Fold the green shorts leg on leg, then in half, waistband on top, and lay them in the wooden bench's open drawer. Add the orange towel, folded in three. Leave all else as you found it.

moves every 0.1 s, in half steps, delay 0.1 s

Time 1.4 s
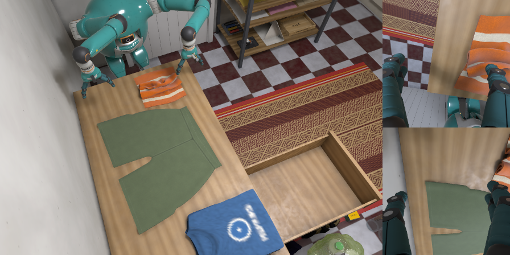C559 R378776467500600501586500552126t500425646i512574647m488574647e403734535 L490797521500600499415500448126t500575645i512426647m488426647e508751593

hold
L500498500500504500500
R503498499498498499500 L500494500503510499500
R505496498497496497500 L501488498505518498500
R505494498495496496500 L502484496505526498500
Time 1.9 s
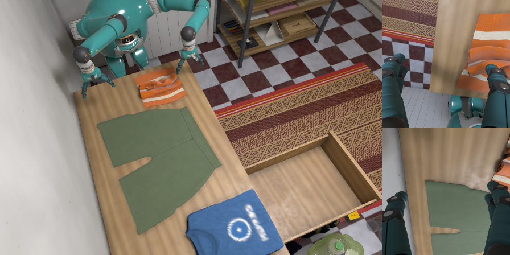C559 R378776467501600500585500553126t500425646i512574647m488574647e403734535 L490796521501600501412501452126t500575645i512426647m488426647e508750593

R503496497495496496500 L503482497505530498500
R504496500495496496500 L503482497507530499500
R505494498494496495500 L503482499507530499500
R505494498493496497500 L501482498505530498500
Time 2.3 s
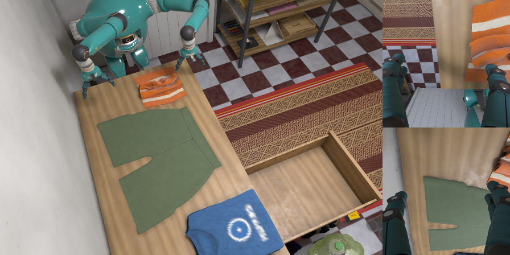C559 R379775467504600497583498555126t500425646i512574647m488574647e403733536 L491793521503600505404504473126t500575645i512426647m488426647e506749590

R505494498495496497500 L502482496506530496500e487482490
R507494499495496496500 L503482497506528496500e485476489
R505494498495494496500 L503484497507528499500e484474491
R505496498495494496500 L501484498507530499500e484472492
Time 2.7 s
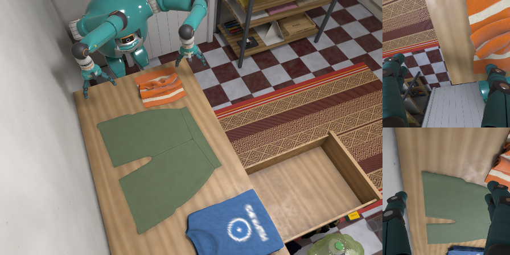C559 R381774466507599492581499558126t500425646i512574647m488574647e404732538 L491789520506599509400507496126t500575645i512426647m488426647e504746587

R505496498494496495500 L501482498506530496500e483470494
R505494498494496495500 L503482499506530496500e485474495
R505494498495496496500 L503482497505530498500e485478493
R507496499495496496500 L502482496507530499500e485482493
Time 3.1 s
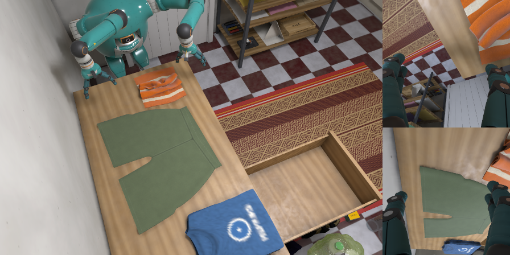C559 R382772465511599488579498561126t500425646i512574647m488574647e404731539 L492785520511599512402509519126t500575645i512426647m488426647e500740586

R505496498495496496500 L501484498507530499500e485482493
R505494498495496497500 L503482499505528498500e486480496
R505494498495496497500 L503482499506528496500
R505494498494494495500 L503482499508530497500
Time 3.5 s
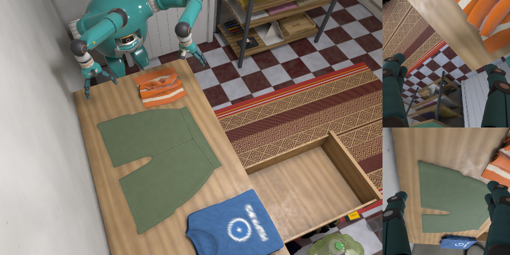C559 R383771465514598485577499564126t500425646i512574647m488574647e404730541 L492781520515598514409508541126t500575645i512426647m488426647e497736585

R505496498494494495500 L502482496507530499500
R505496498495496496500e504506502 L502482496505530498500
R507494499495496496500 L503482499505530498500e490486498
R505494498495496496500e505510498 L503482499508530497500e485478500
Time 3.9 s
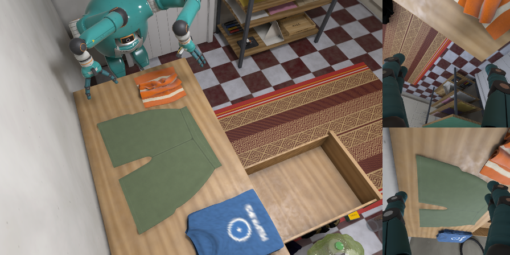C559 R385770464518597481575499566126t500425646i512574647m488574647e404730542 L493777519520597515422507562126t500575645i512426647m488426647e495734583

R505494498495496496500 L501482498506530496500e487482499
R506496496495494496500 L502484496505528498500e491488500
R506494496494494495500 L503484499507528499500
R505496498493496497500 L503482499507530499500
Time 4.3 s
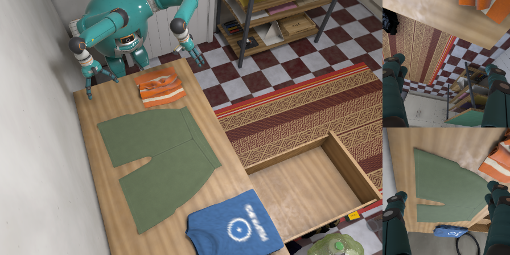C559 R386769464522595478572499569126t500425646i512574647m488574647e405731542 L494773519526596515437505578126t500575645i512426647m488426647e492731583

R505496498495496497500 L503482499505530498500
R505494498495496496500 L503482499506530496500
R504496500495496496500 L501484498505526498500
R503498499 L501488498504520500500
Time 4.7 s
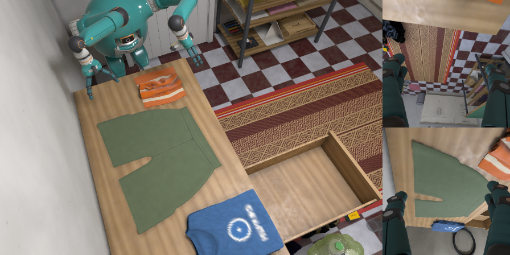C559 R387768463526593475570500572126t500425646i512574647m488574647e405730543 L494769519531594513457501590126t500575645i512426647m488426647e491729583

R503498499499498497500 L503494499503512499500
L500498500
hold
hold
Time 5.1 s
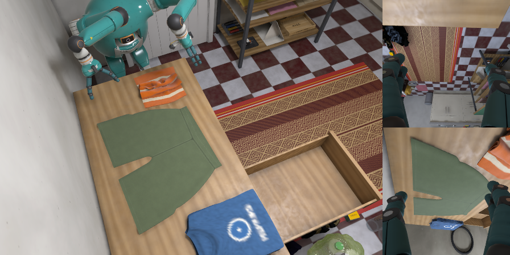C559 R388768463527593474569500573126t500425646i512574647m488574647e405730543 L494768519532594512464500593126t500575645i512426647m488426647e491729583

hold
R500494500e503506497 L500494500
R499480502e509510491 L500480500e504498495
R499464502497500501500e508502488 L499464502498500499500e505492494
R500452500e504492486 L500452500e500480496
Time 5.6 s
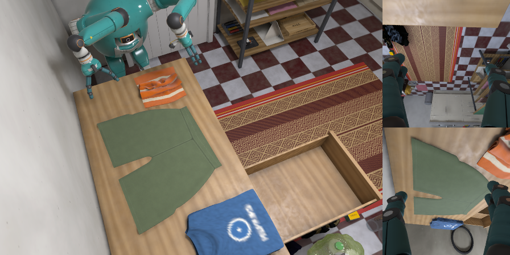C559 R388765463527593474569500572126t500425646i512574647m488574647e405731542 L494765519532594512464500593126t500575645i512426647m488426647e491728583

R499446502e500484485 L499446502e493466497
R498450499e499476488 L499448502e491458500
R500456500e497474492 L500456500e491458500
R500458500501500498500e496474494 L500458500e491460500
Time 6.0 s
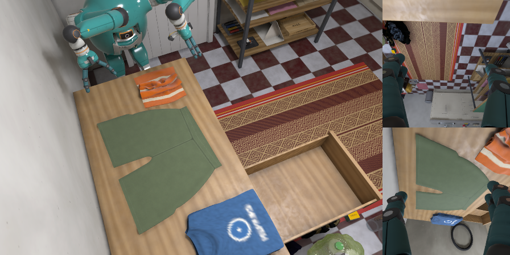C559 R388754463527592473569501572126t500425646i512574647m488574647e406727539 L494754519532594511464501593126t500575645i512426647m488426647e490721582

R500460500e495474496 L500460500e492460503
R500462500e495474496 L500462500e490462502
R500468500e495480496 L501468498e491468500
R501480498502500501500e498488495 L502482496e494474499
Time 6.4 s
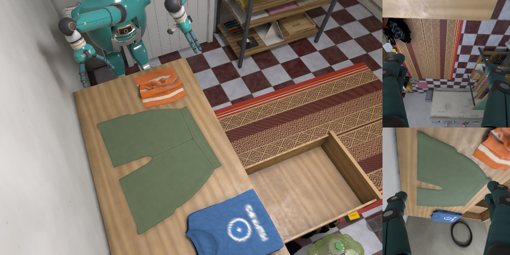C559 R388744463528592473569500572126t500425646i512574647m488574647e405721538 L494744519532594511464501593126t500575645i512426647m488426647e488712583

R503496497e498500495 L502496496502500501500e496484498
R503506497e502508496 L501506498
hold
R500498500500500500500
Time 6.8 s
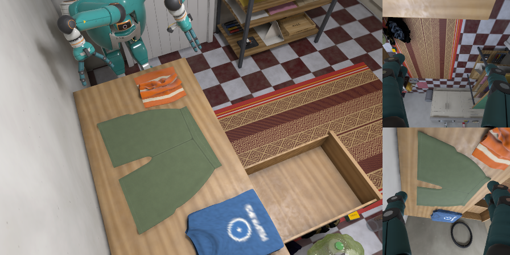C559 R388743463527593474569500572126t500425646i512574647m488574647e404721537 L494743519532594512464500593126t500575645i512426647m488426647e487709582

hold
hold
B500501500
B501503499
